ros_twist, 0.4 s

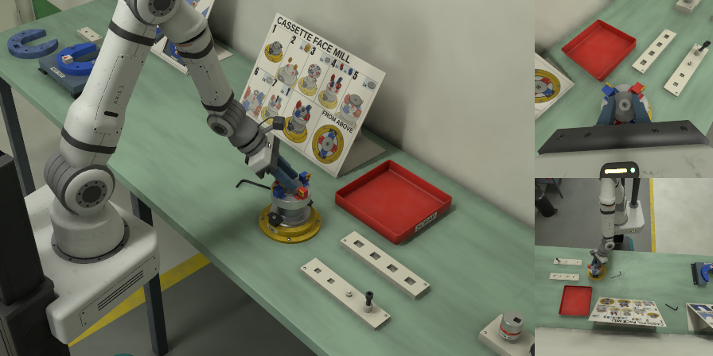R 478 -221 136, 37 -55 -75, -83 -56 0, 29. Camera -615 -1025 1255, 60 48 -64, 63 -78 1

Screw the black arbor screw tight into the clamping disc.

twist: {linear: {x: -0.033, y: -0.080, z: 0.068}, angular: {x: 0.16, y: 0.09, z: -0.19}}
gripper: {position: 0.034}
